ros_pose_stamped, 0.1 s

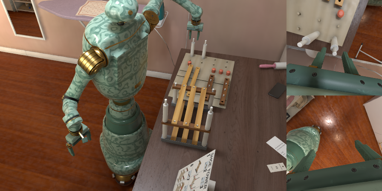R 139 -479 120, 0 0 -100, 0 -100 0, 110. L 155 675 175, 0 0 -100, -94 -35 0, 45. Base. Camera 942 -946 1305, -45 56 -70, 80 60 -3
right_pose: {position: {x: 0.1388, y: -0.4787, z: 0.1204}, orientation: {x: -1.000, y: 0.000, z: 0.000, w: 0.000}}
right_gripper: {position: 0.1100}
left_pose: {position: {x: 0.1550, y: 0.6751, z: 0.1746}, orientation: {x: 0.822, y: -0.569, z: 0.001, w: 0.001}}
left_gripper: {position: 0.0447}
base: {forward: 0.0000, left: 0.0000, turn_left: 0.000}

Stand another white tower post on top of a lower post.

right_pose: {position: {x: 0.1389, y: -0.4789, z: 0.1203}, orientation: {x: -1.000, y: 0.000, z: 0.000, w: 0.000}}
left_pose: {position: {x: 0.1549, y: 0.6743, z: 0.1442}, orientation: {x: 0.822, y: -0.570, z: -0.003, w: 0.002}}
base: {forward: 0.0000, left: 0.0001, turn_left: 0.000}
